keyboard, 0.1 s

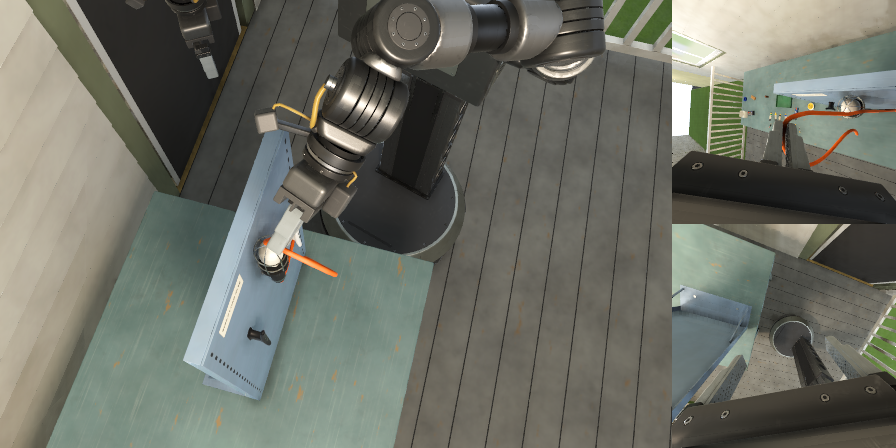R -239 878 692, 1 100 5, -27 -5 96, 110. L -67 679 239, -48 71 -52, 32 69 65, 6. Camera 2233, 0 93 36, 100 0 0

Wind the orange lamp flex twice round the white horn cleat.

L> d7 f4 s9 l1 x6
